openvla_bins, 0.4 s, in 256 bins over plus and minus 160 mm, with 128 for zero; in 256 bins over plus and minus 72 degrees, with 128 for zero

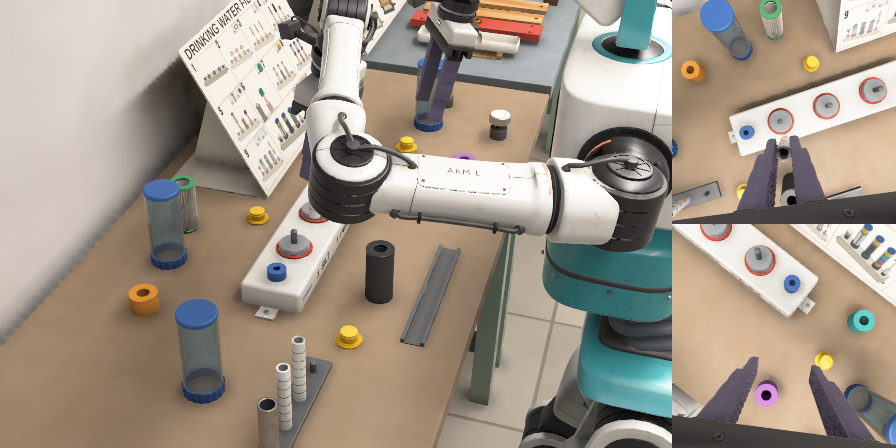R 167 -215 1756, -21 83 52, -20 -55 81, 67. L -34 -84 1466, -18 76 62, 47 -49 73, 17. Base. Camera 1807, 0 -83 -56

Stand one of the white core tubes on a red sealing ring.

128 128 128 128 128 128 134 127 91 187 128 134 132 0 128 128 128
